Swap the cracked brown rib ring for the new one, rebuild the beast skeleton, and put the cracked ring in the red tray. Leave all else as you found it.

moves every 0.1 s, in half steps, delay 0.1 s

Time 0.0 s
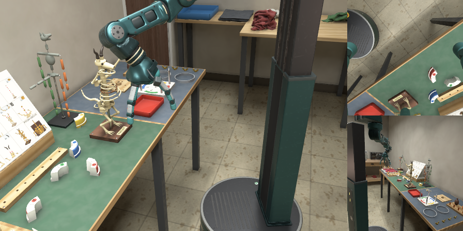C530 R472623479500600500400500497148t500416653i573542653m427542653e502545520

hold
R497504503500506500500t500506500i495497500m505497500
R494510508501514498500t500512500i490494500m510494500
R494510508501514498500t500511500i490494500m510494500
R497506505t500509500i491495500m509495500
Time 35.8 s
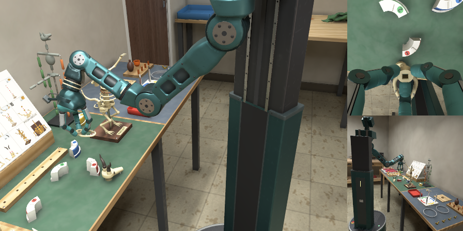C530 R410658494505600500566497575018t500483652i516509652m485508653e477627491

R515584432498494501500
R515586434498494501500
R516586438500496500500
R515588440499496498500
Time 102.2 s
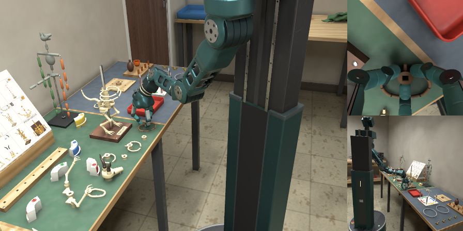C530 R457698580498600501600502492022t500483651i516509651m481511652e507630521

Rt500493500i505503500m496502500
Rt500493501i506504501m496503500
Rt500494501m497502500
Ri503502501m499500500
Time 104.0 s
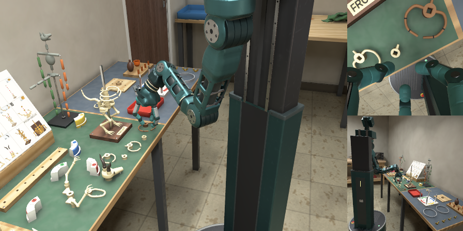C530 R466681548495600502597505523036t500473652i522513652m477513652e519644497

R515494386499462498500
R513494385499462496500
R513494385499462496500
R513494387499462498500
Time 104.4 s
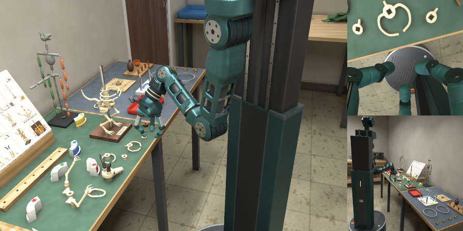C530 R469679521496600502586502551036t500473652i522513652m477513652e525648484

R513496387499462498500
R513494387499462496500
R511494387499464496500
R511494385498464499500
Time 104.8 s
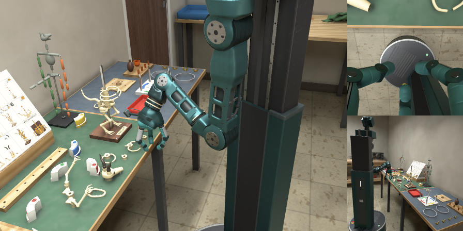C530 R471678501498600502571500570036t500473652i522513652m477513652e532649475

R511494387498462499500
R513494387497462497500
R511494387499462496500
R511494385499464498500
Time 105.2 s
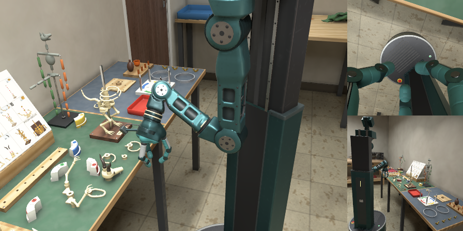C530 R474676474500600502547499588036t500473652i522513652m477513652e539648472

R513494385498464499500
R515494386496464499500
R515492386496464499500
R513492387498464499500
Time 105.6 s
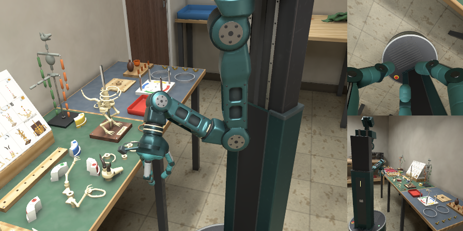C530 R477675453500600501525499597036t500473652i522513652m477513652e540648475

R513494387498464499500
R513494387498464501500
R515492393498466501500
R513494401498470499500
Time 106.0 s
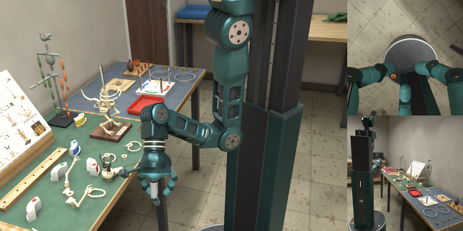C530 R481673428500600501497498600036t500473652i522513652m477513652e531649474

R509496427498478499500
R504498453498486499500
R502498477
hold
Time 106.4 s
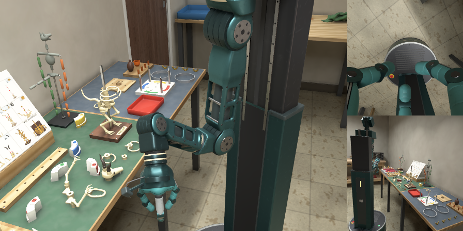C530 R482673419500600501488499599036t500473652i522513652m477513652e526648470

R500498500498500501500
hold
R498500501 B500500501
B499500506
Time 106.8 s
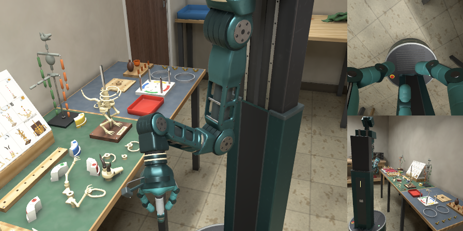C530 R482673419500600500488500599036t500473652i522513652m477513652e526648470

B497500517
B494500530
R504500499 B492500542
B490500552
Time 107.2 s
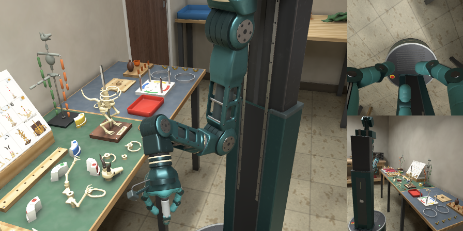C530 R489673416500600500480500598036t500473652i522513652m477513652e529648470

B488499562
B486499569
B485499575
B485499579
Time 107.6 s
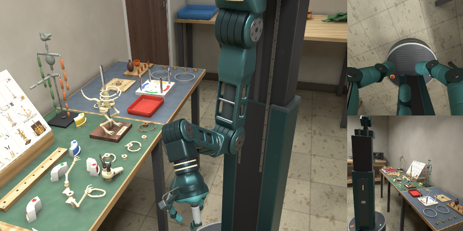C530 R508673409500600500462500593036t500473652i522513652m477513652e537648470

R500498500500498500500 B485499582
B484499582
R500500500 B484499579
B485499576
